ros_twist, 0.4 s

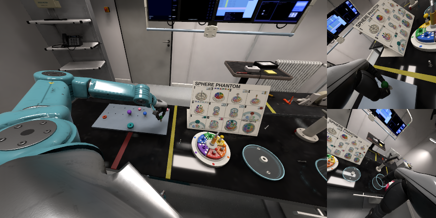R 341 -356 427, 0 0 -100, 100 0 0, 96, tips 15 -12 123, 21 106 124, 4 106 125. L 430 349 110, -3 1 -100, -100 6 3, 9, tips 15 -29 124, 15 -61 126, 7 -44 63. Base. Head 39 42. Camera 93 53 571, 58 47 -67, 63 -77 0

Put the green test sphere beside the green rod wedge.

right_twist: {linear: {x: 0.000, y: 0.000, z: 0.000}, angular: {x: 0.00, y: 0.00, z: 0.00}}
right_gripper: {position: 0.096}
right_thumb: {thumb_x: 0.000, thumb_y: 0.000, thumb_z: 0.000}
right_index: {index_x: 0.000, index_y: 0.000, index_z: 0.000}
right_middle: {middle_x: 0.000, middle_y: 0.000, middle_z: 0.000}
left_twist: {linear: {x: 0.092, y: -0.238, z: 0.018}, angular: {x: 0.01, y: 0.02, z: -0.72}}
left_gripper: {position: 0.000}
left_thumb: {thumb_x: 0.000, thumb_y: 0.000, thumb_z: 0.000}
left_index: {index_x: 0.000, index_y: 0.000, index_z: 0.000}
left_middle: {middle_x: 0.000, middle_y: 0.000, middle_z: 0.000}
cmd_vel: {linear: {x: 0.000, y: 0.000}, angular: {z: 0.000}}
head: {pan: 0.00, tilt: 0.00}
